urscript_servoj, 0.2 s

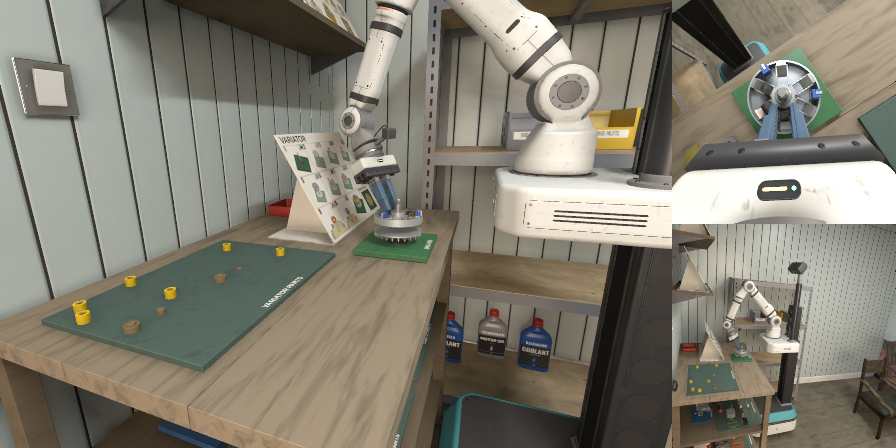R joints -3 38 123 21 48 15, 394 79 937, -44 24 -86, 49 87 -1, 17. Torso joints 603. Base. Camera 200 888 1117, 37 -89 -26, -93 -38 -2
servoj([-0.0593, 0.6590, 2.1442, 0.3649, 0.8318, 0.2537])
rq_move(216)
set_torso([0.603])
set_base([0.000, 0.000, 0.0000])

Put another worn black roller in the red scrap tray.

servoj([-0.0578, 0.6603, 2.1425, 0.3659, 0.8342, 0.2516])
rq_move(224)
